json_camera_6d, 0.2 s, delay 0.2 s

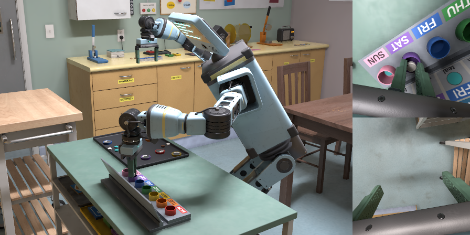R -164 -322 2298, -1 96 29, -80 17 -57, 110. L -164 206 1530, 0 96 29, -23 28 -93, 17. Base. Camera 702, 0 -96 -29
{"right": {"position": [-0.164, -0.322, 2.298], "rotation": [0.598, 0.237, -0.765, -0.801, 0.170, -0.574], "gripper": 0.110}, "left": {"position": [-0.164, 0.206, 1.530], "rotation": [0.973, 0.069, -0.221, -0.232, 0.281, -0.931], "gripper": 0.017}, "base": [0.000, 0.000, 0.000]}

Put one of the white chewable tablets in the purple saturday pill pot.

{"right": {"position": [-0.164, -0.322, 2.298], "rotation": [0.598, 0.237, -0.765, -0.801, 0.170, -0.574], "gripper": 0.110}, "left": {"position": [-0.163, 0.207, 1.530], "rotation": [0.973, 0.070, -0.221, -0.232, 0.281, -0.931], "gripper": 0.040}, "base": [0.000, 0.000, 0.000]}
